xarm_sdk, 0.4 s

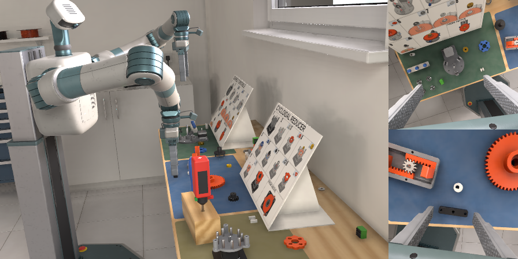R 474 -113 30, 0 0 -100, 12 -99 0, 84. L 484 320 311, 0 -1 -100, 1 -100 1, 128. Base. Camera 716 -1596 606, -10 96 -28, 99 9 -6
right.set_servo_cartesian([473.8, -112.9, 30.1, -179.9, 0.2, 6.8])
right.set_gripper_position(558)
left.set_servo_cartesian([484.3, 320.4, 311.3, 179.7, -0.1, 0.5])
left.set_gripper_position(850)
base.move(0.0, 0.0, 0.0)

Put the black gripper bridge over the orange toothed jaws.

right.set_servo_cartesian([475.4, -112.3, 16.1, -180.1, -0.2, 6.3])
left.set_servo_cartesian([484.5, 320.4, 311.2, 179.8, 0.0, 0.5])
